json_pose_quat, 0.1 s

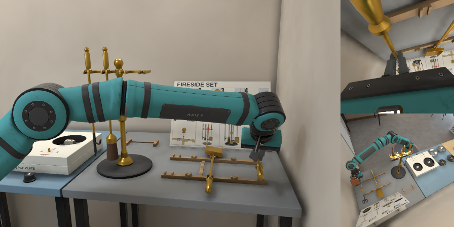R 622 -888 73, 60 6 -80, -6 100 3, 8. Base. Camera -295 -881 425, 93 29 -23, 29 -96 -2
{"arm": {"position": [0.622, -0.888, 0.073], "rotation": [0.318, -0.023, 0.948, 0.024], "gripper": 0.008}, "base": [0.000, 0.000, 0.000]}

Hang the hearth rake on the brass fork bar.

{"arm": {"position": [0.613, -0.854, 0.093], "rotation": [0.324, 0.087, 0.940, 0.066], "gripper": 0.000}}
